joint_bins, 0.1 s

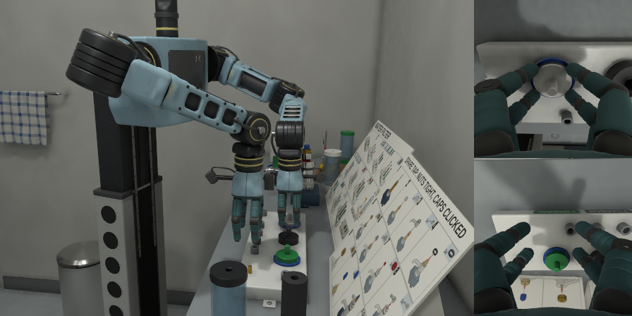R joints 102 61 -125 118 83 -66 -48, 399 -250 101, 0 0 -100, -26 97 0, 50, tips 18 -33 131, 19 33 131, -19 33 131, -19 -33 131. L joints 68 7 -92 81 -113 83 1, 429 -39 54, 2 3 -100, 25 -97 -2, 30, tips 19 22 131, 19 -24 131, -19 -24 131, -19 23 131. Torso joints 785. Base. Camera 709 -1014 464, -39 89 -24, 92 40 0

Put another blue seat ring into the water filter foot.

128 128 128 128 128 128 128 116 128 128 128 128 128 128 128 128 128 128 128 128 128 128 128 128 128 129 128 35 128 132 129 128 124 129 128 124 129 128 132 129 128 128 128 128
